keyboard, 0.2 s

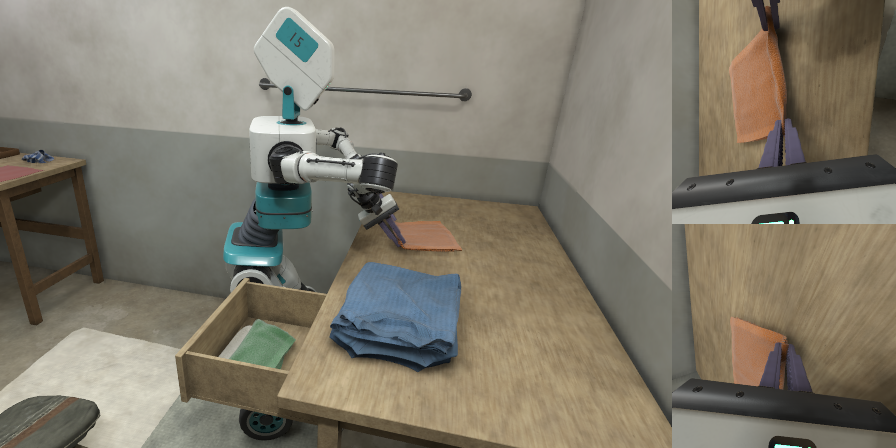R 240 602 1330, 59 79 13, -80 60 -1, 11. L 239 602 1535, 57 76 -33, -80 60 -1, 5. Base. Camera 1432, 1 38 93, 100 -3 0

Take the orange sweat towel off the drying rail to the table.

R> d1 r1 x5 L> d1 r1 x5
